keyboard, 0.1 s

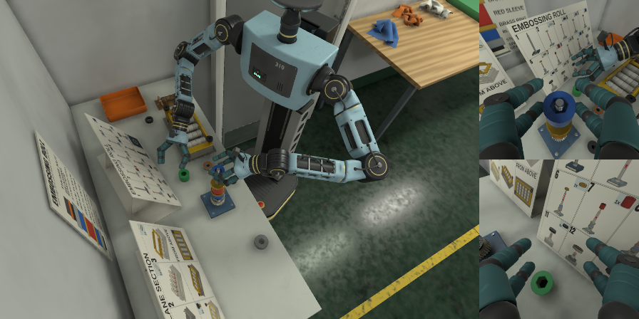R -200 1007 631, -18 56 -81, -98 0 22, 70, tips 19 -43 131, 19 43 131, -19 43 131, -19 -43 131. L -18 863 525, -85 50 16, 18 0 98, 40, tips 19 28 131, 19 -28 131, -19 -28 131, -19 29 131. Base. Camera 1893, 6 83 55, 100 -7 0

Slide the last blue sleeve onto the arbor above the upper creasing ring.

L> f13
